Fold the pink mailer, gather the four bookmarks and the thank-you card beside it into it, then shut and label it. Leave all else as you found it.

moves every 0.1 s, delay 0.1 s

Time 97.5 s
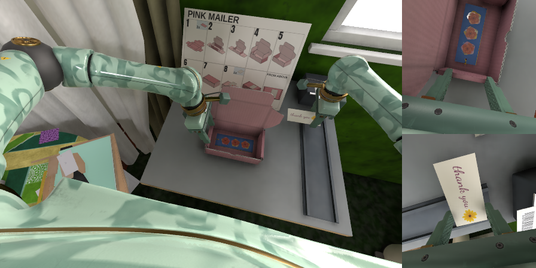C560 R598630343511599503528494596057e607571273 L506628325534594493479501402059e419557320

hold
hold
R491500487500499502500
R481496470501498503500
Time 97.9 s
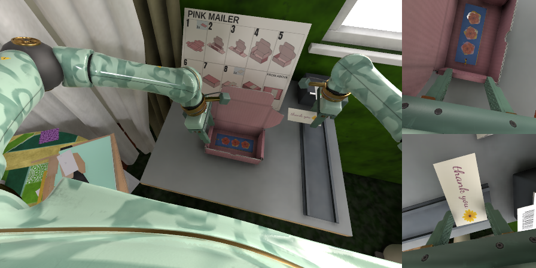C560 R596630340509600503527495596057e609571270 L506628325534594493479500402059e419557320

R476493458501498503500
R472492453500498504500
R468492451500497505500
R464492455500497505500
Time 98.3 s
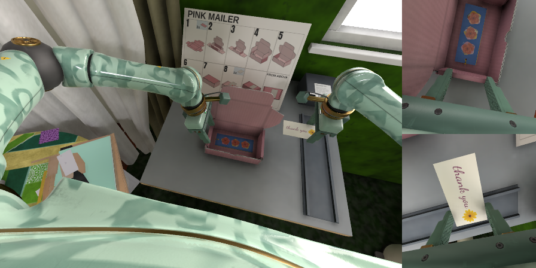C560 R584625320504600506524493597057e619571256 L506628325534594493479501402059e419557320

R455495474499498504500
R446499493
R441501507
R440502513
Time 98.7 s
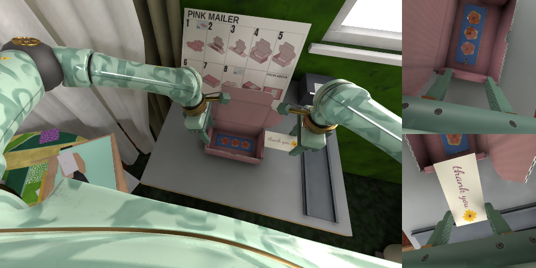C560 R562623313501600505522495597057e614573262 L506628325534594493479501402059e419557320

R441502515
R443504515e461508532
R455515515e464514520
R468528514501499500500
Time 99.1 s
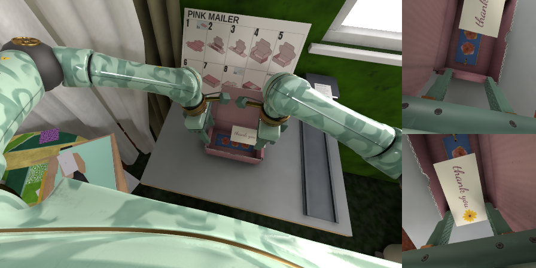C560 R539625319501600504522496597057e597577276 L506628325534594493479501402059e419557320

R484537511
R496538506
R502528503
R502517502
